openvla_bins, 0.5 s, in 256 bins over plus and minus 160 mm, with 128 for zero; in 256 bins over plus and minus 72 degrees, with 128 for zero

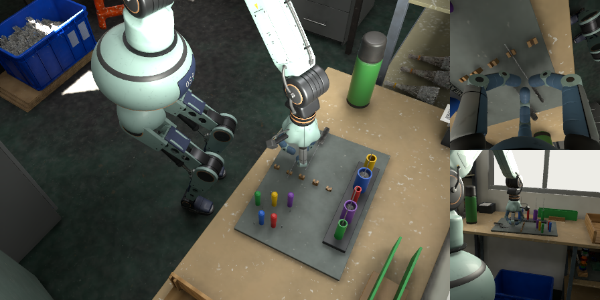R 193 14 1061, 8 60 79, -5 -79 61, 15, tips 0 -16 133, 13 8 132, -13 7 132. Base. Camera 905, -8 -59 -80

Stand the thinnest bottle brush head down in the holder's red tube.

130 138 142 128 128 128 26 128 128 128 128 128 128 128 128 128 128 128 128
